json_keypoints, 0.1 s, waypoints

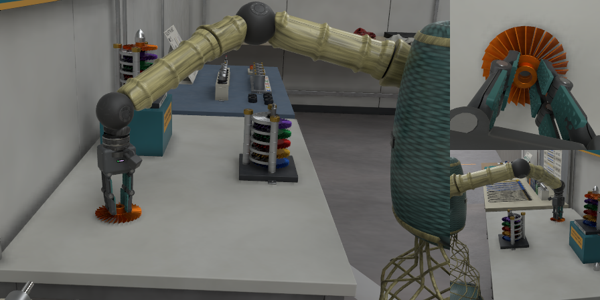R 842 169 29, 0 -1 -100, 77 64 -1, 25. Base. Camera 365 1388 579, 17 -94 -30, -98 -19 3
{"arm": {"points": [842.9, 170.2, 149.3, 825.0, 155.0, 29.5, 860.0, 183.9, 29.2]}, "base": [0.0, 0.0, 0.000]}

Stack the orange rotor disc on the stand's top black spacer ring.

{"arm": {"points": [841.1, 169.2, 155.1, 833.7, 161.4, 35.2, 849.1, 174.2, 35.1]}, "base": [0.4, 0.1, -0.001]}
